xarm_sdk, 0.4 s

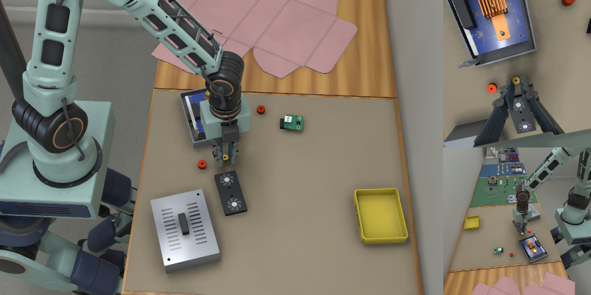R 371 50 24, 0 0 -100, 95 30 0, 14. Base. Camera 417 -712 1176, -4 56 -82, 100 6 -1
arm.set_servo_cartesian([371.4, 50.1, 23.6, 180.0, 0.1, 107.7])
arm.set_gripper_position(88)
base.move(0.0, 0.0, 0.0)

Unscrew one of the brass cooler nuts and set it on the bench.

arm.set_servo_cartesian([371.0, 50.3, 23.3, 180.0, 0.1, 107.9])
arm.set_gripper_position(181)
base.move(-0.1, 0.0, 0.0)
